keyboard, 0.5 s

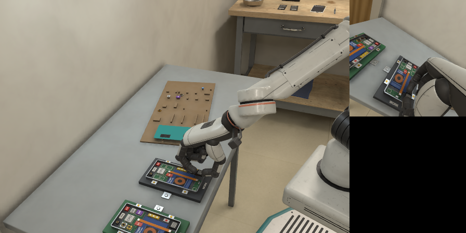R 35 676 672, -4 100 -8, -90 0 44, 3, tips 24 48 154, 25 84 157, 9 62 97, -14 58 86, -30 57 78. Base. Camera 706, -3 57 82, 100 5 0

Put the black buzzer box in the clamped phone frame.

> f7 k1 j1 x3
